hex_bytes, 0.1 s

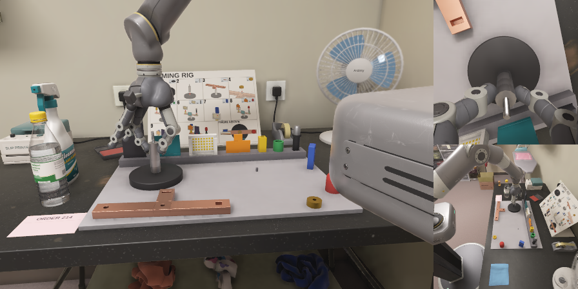R -169 223 713, -4 100 1, -94 -4 34, 21, tips 0 -24 176, 30 106 172, 0 21 178, -30 106 172. Camera 330, -1 30 95, 100 2 0

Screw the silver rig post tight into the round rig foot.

8007FF80B7F97F289CD948007F280280080080080081E803800800800
